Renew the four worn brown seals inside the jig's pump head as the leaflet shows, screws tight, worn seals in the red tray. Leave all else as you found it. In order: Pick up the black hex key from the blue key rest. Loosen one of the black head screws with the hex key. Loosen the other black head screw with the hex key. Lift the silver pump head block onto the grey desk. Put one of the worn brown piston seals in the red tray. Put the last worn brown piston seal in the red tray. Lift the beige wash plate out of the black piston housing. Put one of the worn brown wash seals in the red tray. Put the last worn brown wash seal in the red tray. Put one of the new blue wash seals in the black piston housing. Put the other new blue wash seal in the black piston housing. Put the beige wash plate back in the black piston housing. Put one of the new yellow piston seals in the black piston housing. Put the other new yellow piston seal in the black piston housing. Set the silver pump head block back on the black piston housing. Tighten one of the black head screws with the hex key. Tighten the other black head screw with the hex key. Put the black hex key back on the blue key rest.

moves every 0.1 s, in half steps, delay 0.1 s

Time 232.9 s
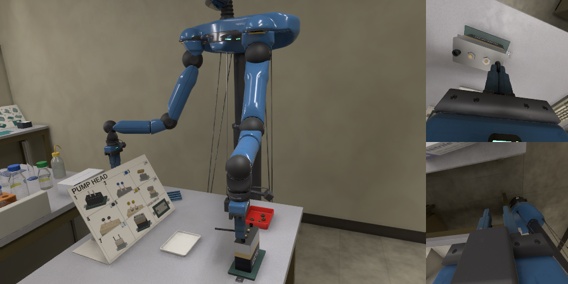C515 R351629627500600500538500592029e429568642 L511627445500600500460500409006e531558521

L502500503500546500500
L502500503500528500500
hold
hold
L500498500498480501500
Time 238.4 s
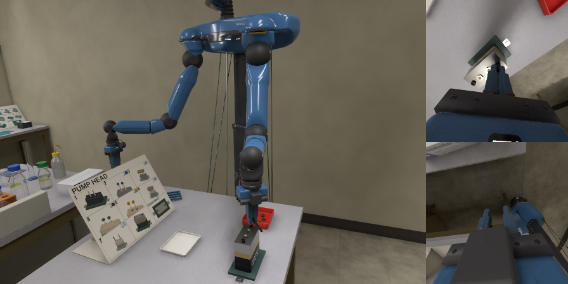C515 R351629627500600500538501592029e429568643 L522626462500600500600500502006e538570540

L492500503500616500500
L494500505501616502500
L494500505501616502500
L495500506500616500500
L496500508500616500500
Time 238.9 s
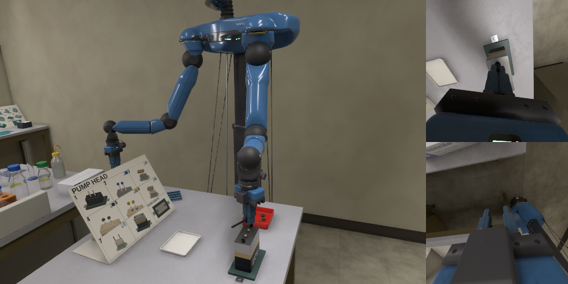C515 R351629627500600499538501592029e429568643 L520626463500600500547500412006e538570541

L499500508500618500500
L502500509500616500500
L503500508500616500500
L505500506500616500500
L506500505500616500500
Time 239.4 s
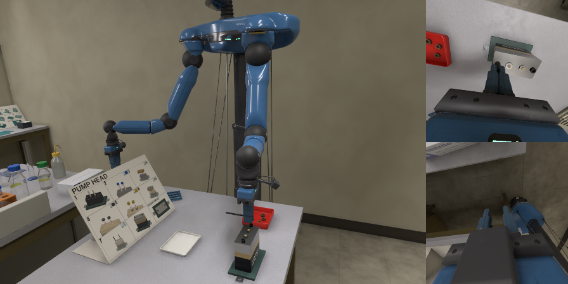C515 R351629627500600499538501592029e429568643 L521626465500600500442500419006e538571543

L506500505500616500500
L507500502500616500500
L508498501500608500500
L506492501499568498500
L502484499499516498500
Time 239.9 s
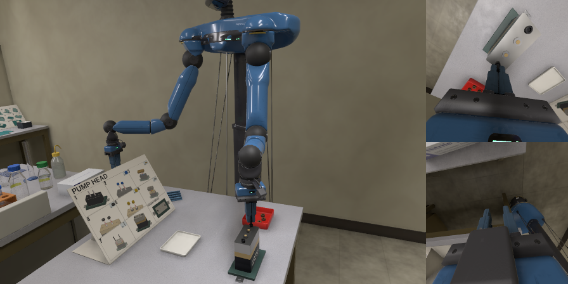C515 R351629627500600500538500592029e429568643 L522625466500600500400500500006e539571544

L497486500500456500500
L494494499500408500500
L493500498500388500500
L494500495500384500500
L495498494500384500500
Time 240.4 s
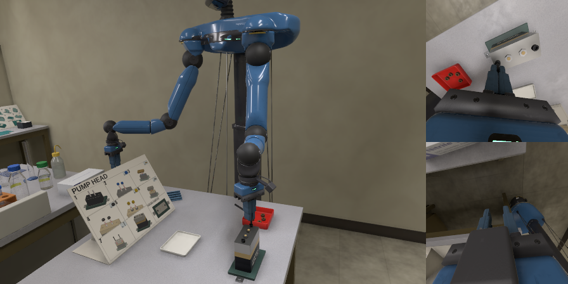C515 R351629627500600500538501592029e429568642 L521624465500600500429500429006e538571543

L495498494500384500500
L497500492500386500500
L499500493500386500500
L502500493500384500500
L502498493500384500500
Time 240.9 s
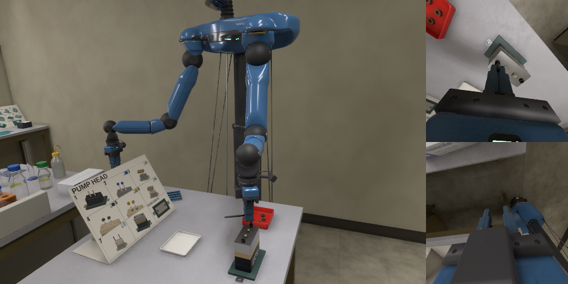C515 R351629627500600500538500592029e429568643 L520624463500600500531500405006e538570541

L504498492500384500500
L505500494500384500500
L508500497500384500500
L509498498500384500500
L508498501500384500500
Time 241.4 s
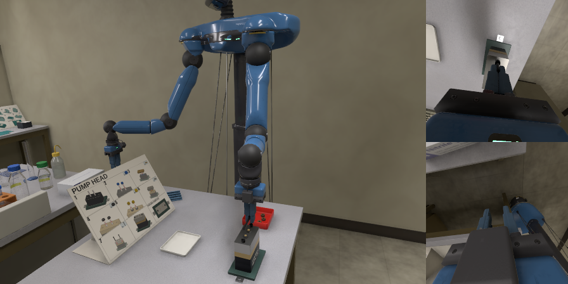C515 R351629627500600500538500592029e429568643 L522624462500600500599500485006e538569540

L508500501500384500500
L508500504495384496500
L506498505489386493500
L505498506488384491500
L503500508491384489500
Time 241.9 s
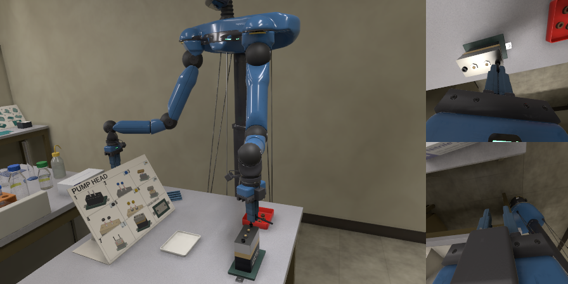C515 R351629627500600500538500592029e429568643 L524623463504600496567500574006e539570542

L501500507495384486500
L499500506497384487500
L499502506500384487500
L498502504503392488500
L498502504502434493500
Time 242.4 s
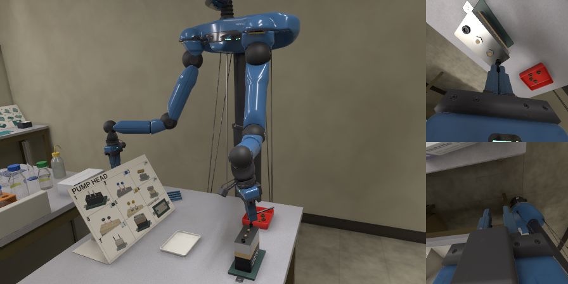C515 R351629627500600500538500592029e429568643 L524624465517598509456500590006e535568537

L498504501498478504500
L502508503488496520500
L504512502480500533500
L504510502484502525500
hold
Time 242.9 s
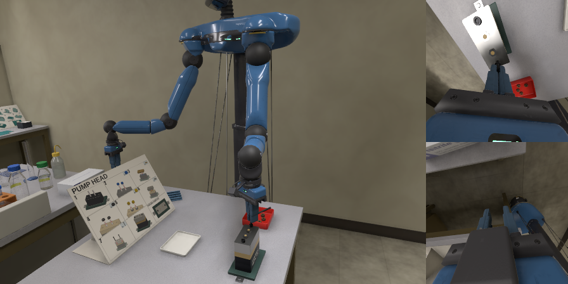C515 R351629627500600499538501592029e429568643 L524626465500600500447500585006e539571544

L499502498500500500500
hold
L499500498500508500500
L502500496498550501500
L502500493498592501500
